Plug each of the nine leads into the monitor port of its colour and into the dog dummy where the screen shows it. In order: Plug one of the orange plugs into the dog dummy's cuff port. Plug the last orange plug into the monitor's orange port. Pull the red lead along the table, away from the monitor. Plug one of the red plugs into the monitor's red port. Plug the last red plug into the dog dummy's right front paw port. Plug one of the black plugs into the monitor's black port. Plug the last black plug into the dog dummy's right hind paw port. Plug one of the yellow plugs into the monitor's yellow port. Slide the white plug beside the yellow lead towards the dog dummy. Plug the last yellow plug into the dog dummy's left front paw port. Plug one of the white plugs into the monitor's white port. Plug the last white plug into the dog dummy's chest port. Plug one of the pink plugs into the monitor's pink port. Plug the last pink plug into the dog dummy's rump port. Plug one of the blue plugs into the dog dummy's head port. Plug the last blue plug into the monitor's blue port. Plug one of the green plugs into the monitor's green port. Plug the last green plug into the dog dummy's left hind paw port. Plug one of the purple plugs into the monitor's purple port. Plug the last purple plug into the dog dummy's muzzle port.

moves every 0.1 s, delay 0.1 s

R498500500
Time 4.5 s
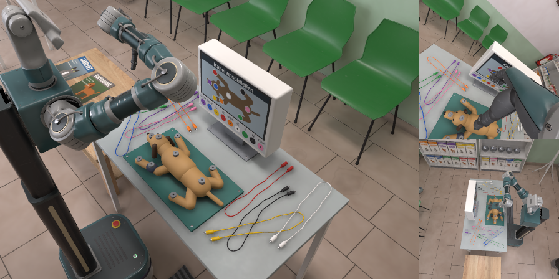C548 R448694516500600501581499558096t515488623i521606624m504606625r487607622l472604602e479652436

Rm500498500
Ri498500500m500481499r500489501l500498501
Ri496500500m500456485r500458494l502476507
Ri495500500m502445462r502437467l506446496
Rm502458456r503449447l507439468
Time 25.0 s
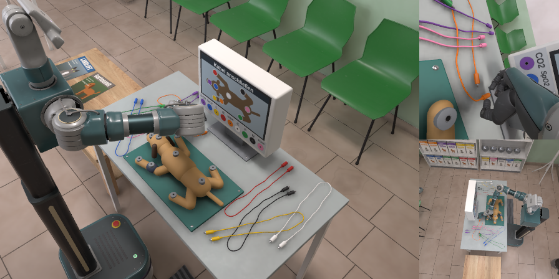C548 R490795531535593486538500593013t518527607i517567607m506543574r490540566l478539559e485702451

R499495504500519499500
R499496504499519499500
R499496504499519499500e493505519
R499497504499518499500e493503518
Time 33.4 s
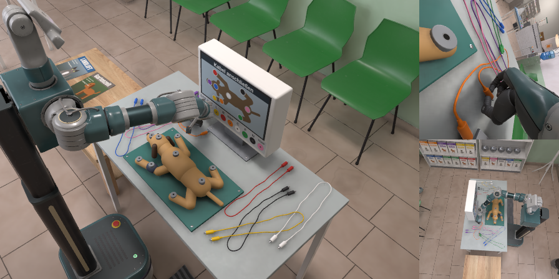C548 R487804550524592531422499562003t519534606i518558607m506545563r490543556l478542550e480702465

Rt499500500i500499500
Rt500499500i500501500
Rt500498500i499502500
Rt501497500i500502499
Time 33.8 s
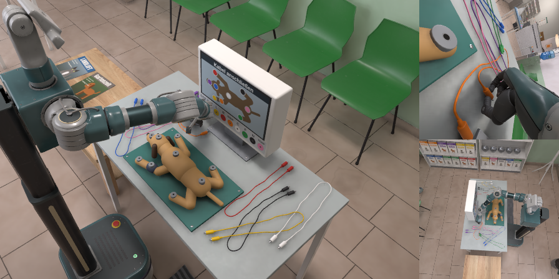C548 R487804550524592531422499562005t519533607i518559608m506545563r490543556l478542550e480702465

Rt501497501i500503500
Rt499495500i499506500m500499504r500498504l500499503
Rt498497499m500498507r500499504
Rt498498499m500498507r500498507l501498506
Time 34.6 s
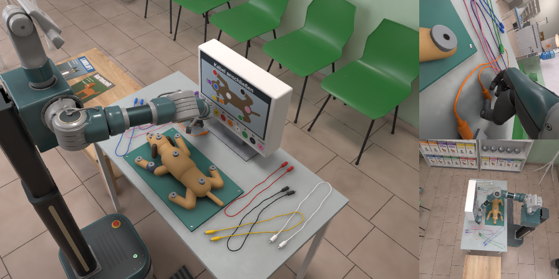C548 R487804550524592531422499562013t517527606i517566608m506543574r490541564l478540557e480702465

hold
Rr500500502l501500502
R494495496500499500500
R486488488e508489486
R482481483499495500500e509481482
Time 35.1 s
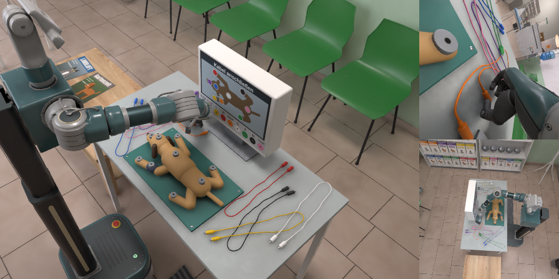C548 R486802549524592531421499562013t517527606i517566608m506543574r490541566l479540559e480702465

R481478481497489502500e507483488
R483477483495483503500l500499500e504486492
R483478484494481504500e503491493
R485478484494481503500e503492494
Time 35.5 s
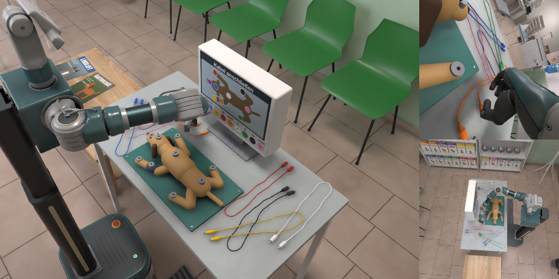C548 R478794541516594530412500547013t517527606i517566608m506543574r490541566l479539559e484694459

R484478484494481503500e503495493
R485477484493481502500e502496494
R485477484493481502500
R485477485494481501500e500494500
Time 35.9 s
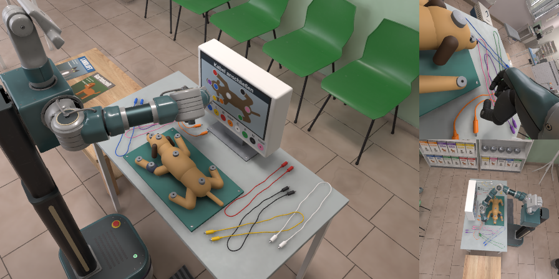C548 R471784533504597524402500519013t517527606i517566608m506543574r490541566l479539559e485689455

R484477485494481501500e499492503
R485477485493481500500e498490504
R485476485493481500500e496485509
R484477485493481500500
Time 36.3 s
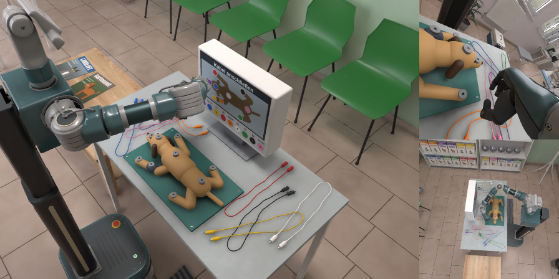C548 R465774526499599516400500491013t517527606i517566608m506543574r490541566l479539559e484684456

R484476485494481499500
R485476485494481499500
R485477485494481498500
R485477484494481498500
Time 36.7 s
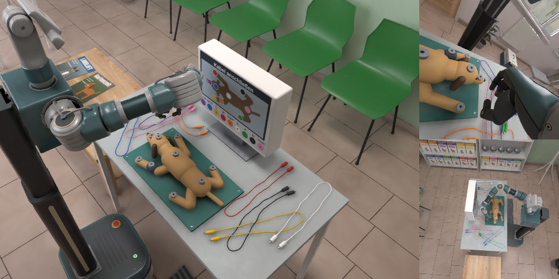C548 R459765520497600507407500464013t517527606i517566608m506543574r490541566l479539559e482676459

R485477484494481498500
R486477484494481497500
R487477483494481496500
R491480482495481496500
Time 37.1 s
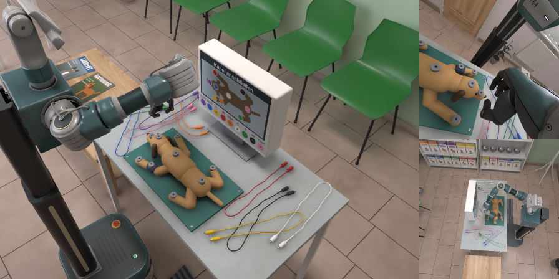C548 R455756513501600500418500443013t517527606i517566608m506543574r490541566l479539559e480670461

R498486483495481497500e497493502
R508497489495481496500e499505506
R516510498495481495500e501519512
R519519507496481495500e501529516
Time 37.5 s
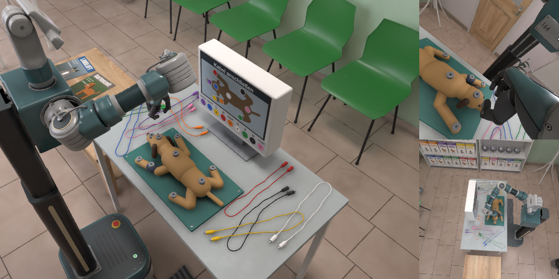C548 R457753507508599494439500420013t517527606i517566608m506543574r490541566l479539559e478668464

R519522510496481495500e500531516
R518522511497481494500e495523519
R517521511497481494500e491515521
R516521512498481494500
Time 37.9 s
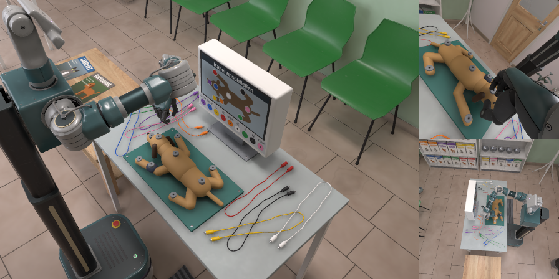C548 R466763512518598492463499407013t517527606i517566608m506543574r490541566l479539559e476678471

R516522512498481494500
R517522512499481493500
R517522512500481493500e494518512
R516522511500481494500e497521507
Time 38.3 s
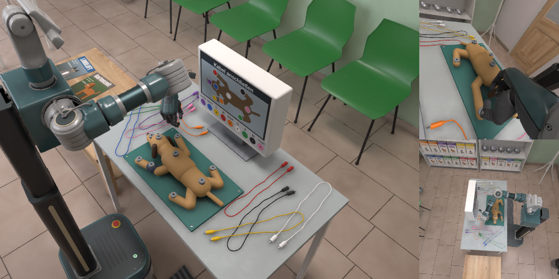C548 R473771516527596496486499401013t517527606i517566608m506543574r490541566l479539559e473682477

R516522511500481494500e499525504
R516522511501480493500e499523504
R515523511501480493500
R515523511501481494500
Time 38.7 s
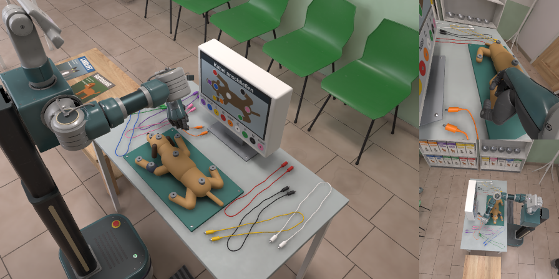C548 R481781522536593506517500402013t517527606i517566608m506543574r490541566l479539559e472692480

R515522511502481494500e502526496
R515522509502482494500e506532488
R513522506502484495500e505529488
R510518506503487496500e503522491
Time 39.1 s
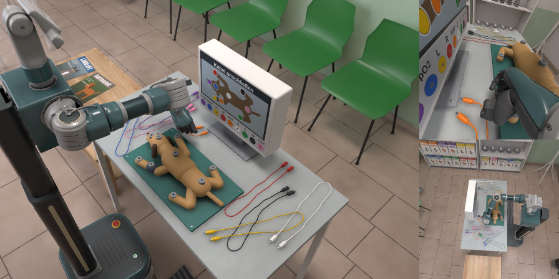C548 R488789526540590516539499408013t517527606i517566608m506543574r490541566l479539559e473700478

R505515505502491497500e502521491
R502511502501495498500e501516493
R501505501
hold
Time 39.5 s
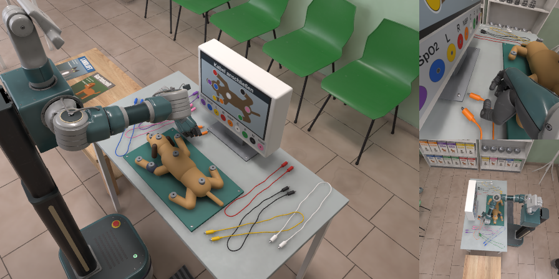C548 R490795528541589523549500413013t517527606i517566608m506543574r490541566l479539559e473709475

hold
hold
R504502503
R509506507e496511502
R512512510e494519500
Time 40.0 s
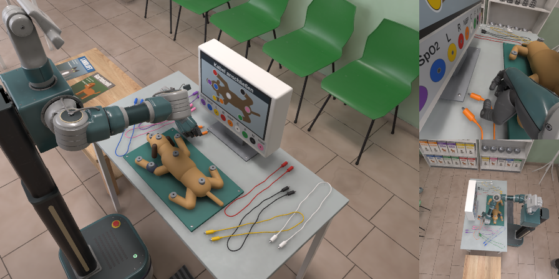C548 R491796529541588523549500413013t517527606i517566608m506543574r490541566l479539559e473709475

R511516509e492520502
R507516506
R501513503
R498511500
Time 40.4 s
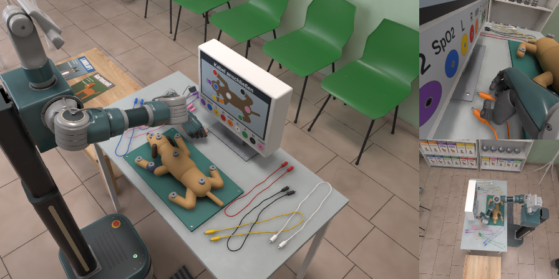C548 R496801532541589522549499413013t517527606i517566608m506543574r490541566l479539559e470716476

R499508499
R499508499
Rt498500501
hold
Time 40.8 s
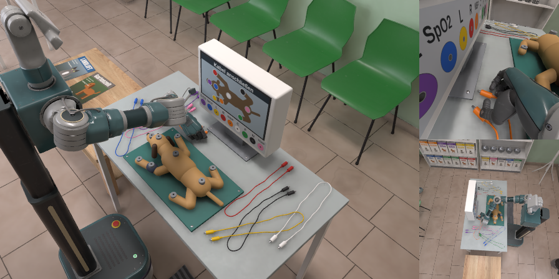C548 R496803532541588524549501413012t519527606i517566608m506543574r490541566l479539559e470717476

Rt497500501
hold
R499505500
R499503500t497499500
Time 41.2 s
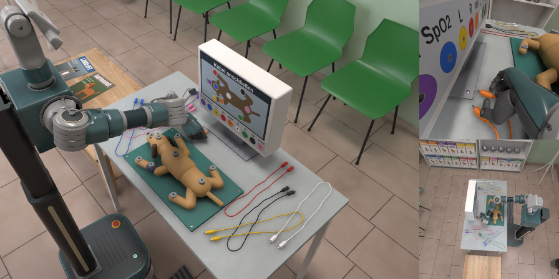C548 R496803532540588525550502413012t519528606i517566608m506543574r490541566l479539559e470717476

hold
R499502500t497499500
R497497499
R496491499
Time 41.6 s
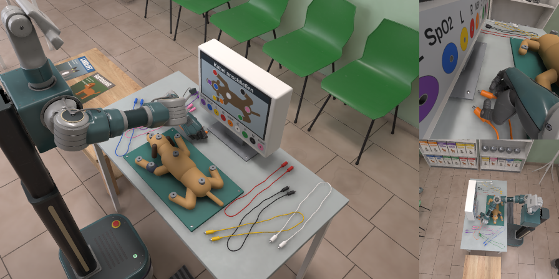C548 R496803532540588524550501413012t517527606i517566608m506543574r490541566l479539559e470717476

R492485497t498500501
R488480495t501500500
R486482493
R487485493t502500500
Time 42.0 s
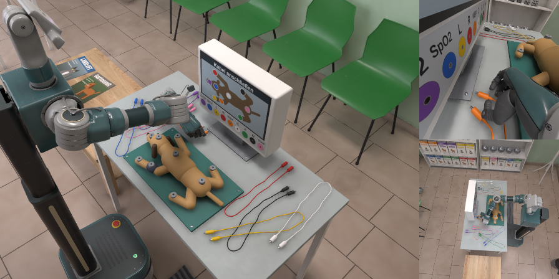C548 R494798531541589523549500413013t515527607i517566608m506543574r490541566l479539559e472713475

R488490494
R491493496t501500500
R494497498
hold
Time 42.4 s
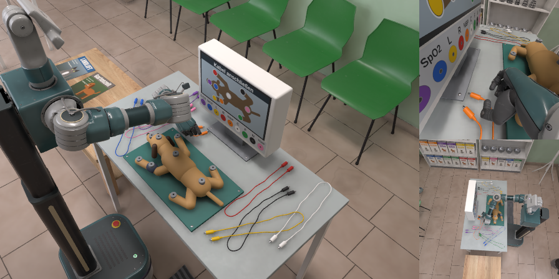C548 R489793528541588523549500413013t517527607i517566608m506543574r490541566l479539559e474710473

hold
hold
R500501500
R500502500500501500500
R500503500
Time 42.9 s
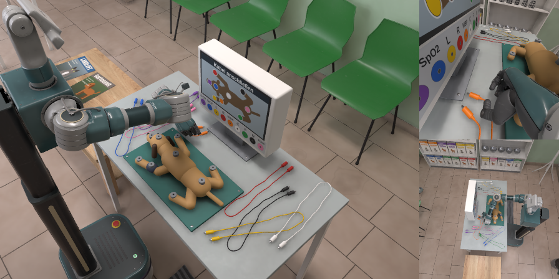C548 R489794528541588522549500413013t517527607i517566608m506543574r490541566l479539559e474711473

R500503500500501500500
R500503500
R500502500
hold
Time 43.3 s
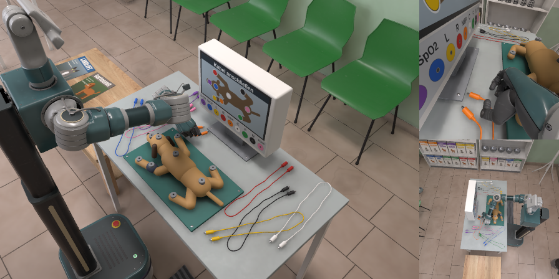C548 R490795528541589522548500412013t517527607i517566608m506543574r490541566l479539559e474711473

hold
hold
R504503503
R510507505
R514511507500499500500
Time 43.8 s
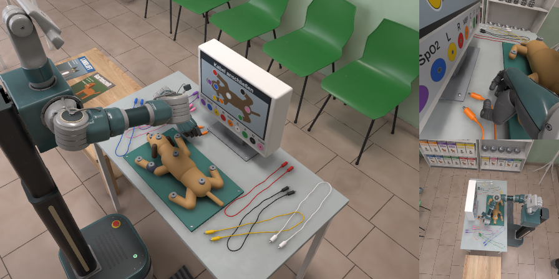C548 R492797529541589522548500412013t517527607i517566608m506543574r490541566l479539559e473713474

R515512507
R510512505
R503511502
R499509500
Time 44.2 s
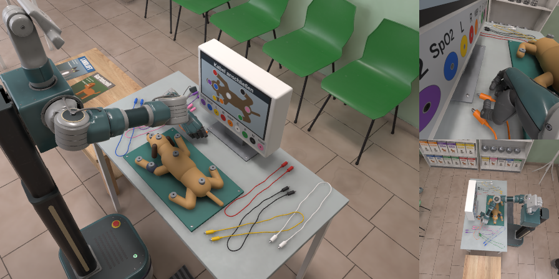C548 R496802531541589522549500413013t517527607i517566608m506543574r490541566l479539559e471716475

R499506500
R501502497
R502502494
R502502496
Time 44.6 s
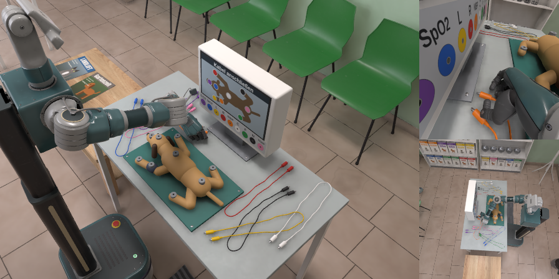C548 R497804530541589523549500413013t518527606i517566608m506543574r490541566l479539559e471717475

R499502499
R497502501
R498503501
R499502500
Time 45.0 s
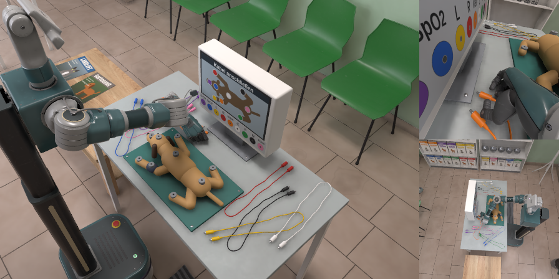C548 R497804530541589523549500413013t518527606i517566608m506543574r490541566l479539559e471717475

hold
hold
hold
R498501500
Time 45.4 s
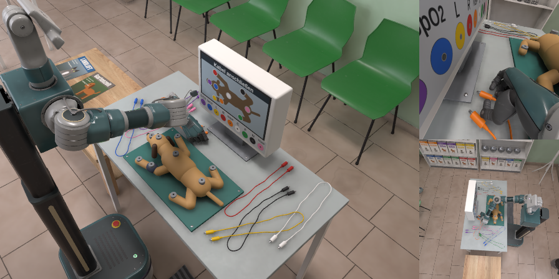C548 R497805530541589522549500413013t518527606i517566608m506543574r490541566l479539559e470718475

R498502500
hold
R499501500
hold
Rt499500500
Rt499502500i500497500
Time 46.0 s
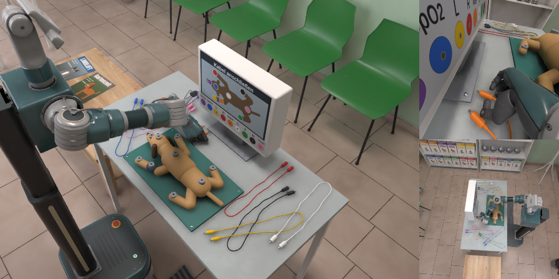C548 R497805530541589523549500413012t518528606i517566608m506543574r490541566l479539559e470718475

Rt499505500i500495500
hold
Ri501495500
Ri501495500
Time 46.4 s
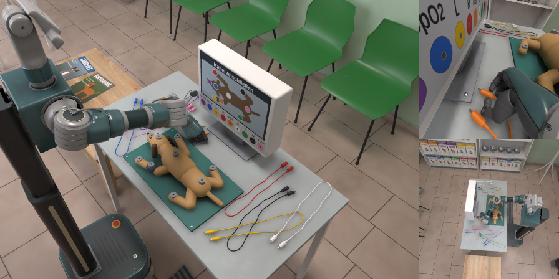C548 R497805530541589523549500413006t518532606i518561608m506543574r490541566l479539559e470718475

Ri501495500
Ri499500500
Rt500503498i500496497m500500499r500500499
Rt501509496i502491495m500500497r500500497l501501498
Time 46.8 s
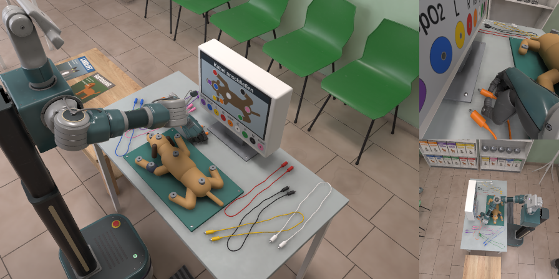C548 R497805530541589523549500413004t518532606i518559608m506543574r490541566l479539559e470718475

Rt502513494i503487493
Rt501507497i502492496m500500497r500500497l501501497
Rt500505499i498494498m500500497r500500497
Rt500506498i496493497m500500497r500500497l500500498
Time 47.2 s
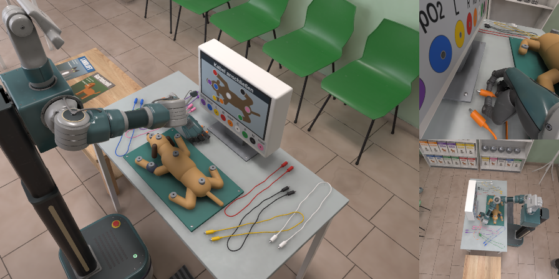C548 R497806530541589522549500413001t518534605i521558607m506543570r490541563l479540556e470718475

Rt501508497i500491496m500500497r500500497l500500498
Rt502509495i502490494m500500497r500500497l500500498
R498500500t502511494i502488493m500500497l500501498
R499495500t502512494i502486492m500500497r500501497l500501498
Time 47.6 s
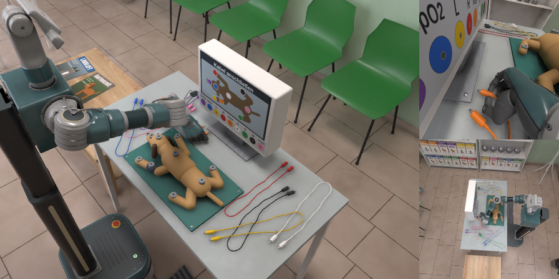C548 R497805530541589522549500413001t518535605i519558608m506543566r490541560l479540554e470718475

R498489500i503487492l500501498
R498482500t501508497i502490495m500501498r500501498l500501498
R496476500501501501500t500504498i501494497r500501498
R492463499501502502500m500501499
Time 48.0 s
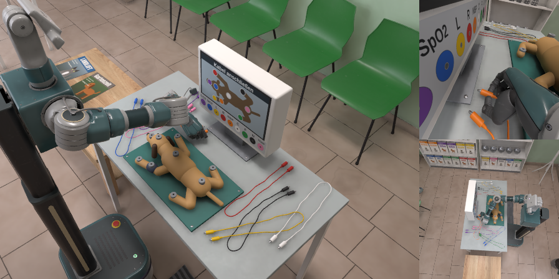C548 R496799530540589523548501413001t518534606i518557608m507544563r490542557l478541551e473714474

R487451497501503502500m500501499r499501499
R483445495501503502500t501505498
R481445493501502502500t501507497i502491495
R481446490501501502500t501508496i502490494
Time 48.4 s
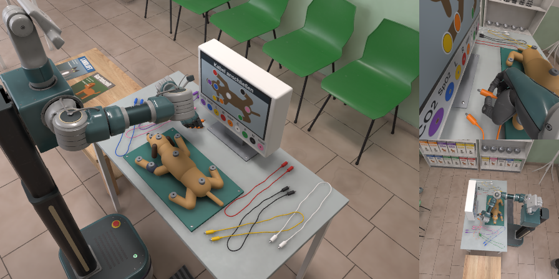C548 R491781528538589523546503411002t518534606i518558608m506545562r490543556l478542551e477704471

R479447487501501502500t501510495i502489493e509464489
R473452484501501504500t501512494i502488493
R466460483503501507500t502513493i503487492e501450492
R461474483505502512500e500454490
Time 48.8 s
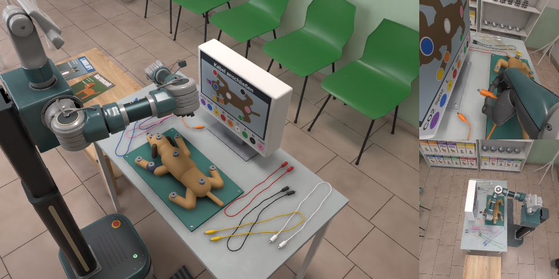C548 R480759522533591526545509411002t518535605i518557608m506545562r490543556l478542551e481685464

R459485486507504516500t502514493i503486492e503474485
R460495489508504519500
R464499491508504519500
R466501493508505518500
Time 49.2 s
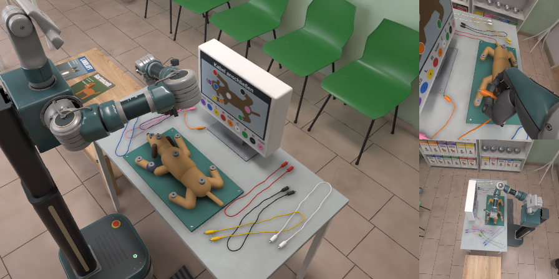C548 R465755517515593534537526411002t518535605i518557608m506545562r490543556l478542551e482678459

R468500494508506518500
R471499494509507518500
R473499494509507517500t502512494i503487492e508517475
R475499495508507517500t501511495i502488493e508520474
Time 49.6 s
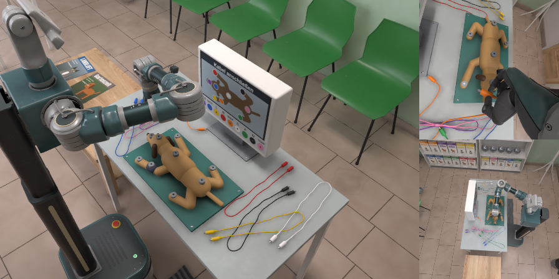C548 R451754514494589546518546413002t518535606i518557608m506545562r490543556l478542551e487684448

R477498495507508517500t501507497i502492496r500501499
R480497495507509517500
R482497495507510516500t502506497r500501500
R484496495507510516500t502507497
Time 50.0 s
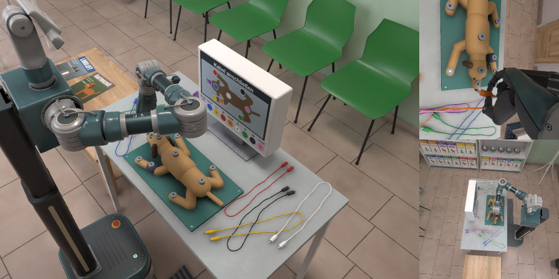C548 R442753513480580556495556418002t517534606i520557608m506545562r490543556l478542551e489691438

R486495495507510516500t502506497i500493496
R488495494507511515500
R490494493506512515500
R492494493505513515500
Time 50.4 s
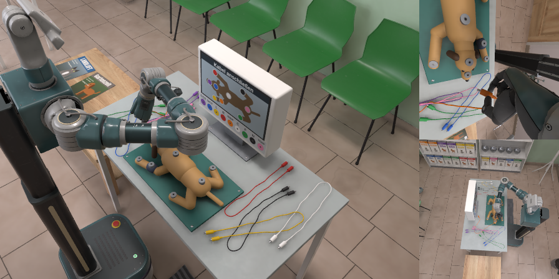C548 R438751511474570566473560425002t518534606i519557608m506545562r490543556l478542551e489695429

R494494493505513515500
R496494493505513514500
R498495492504513513500
R500495491504514513500
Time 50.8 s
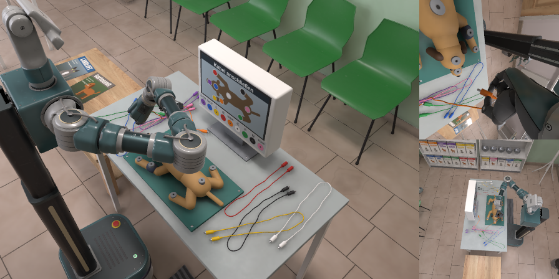C548 R436748508474560576447557437002t519534606i519557608m506545562r490543556l478542551e488700416

R501495491504515513500
R502495490503515513500
R504495489502515513500
R506496488502516512500
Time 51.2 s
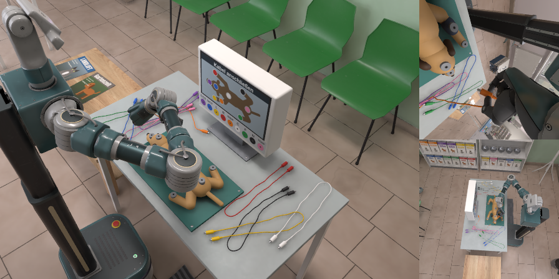C548 R438746504480552583425547453002t519534606i519557608m506545562r490543556l478542551e484703402

R507496487502516511500
R507496485501516511500
R507496484501516511500
R508496484500517511500
